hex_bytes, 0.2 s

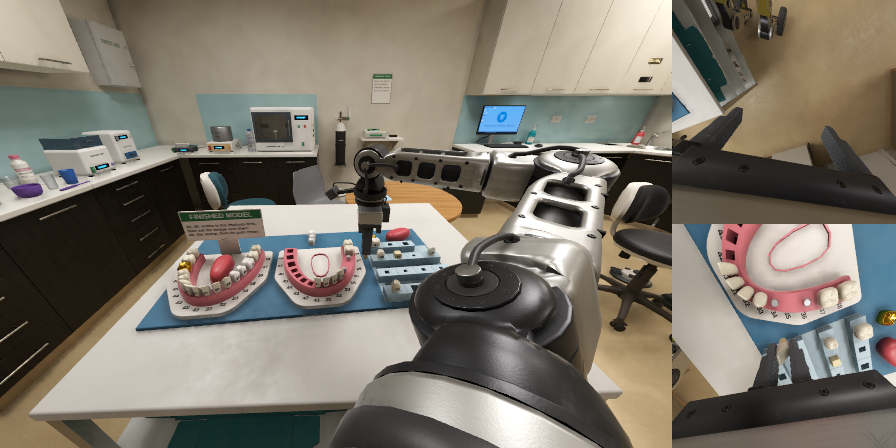R 74 307 459, 1 100 2, 6 -2 100, 15. L -444 48 -166, 0 100 0, -53 0 -85, 110. Base. Head -58 28. Camera 1288, 0 47 88, 100 0 0

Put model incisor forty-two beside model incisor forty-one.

A887087F38018069D5FEE800800800800800800000800800800800800
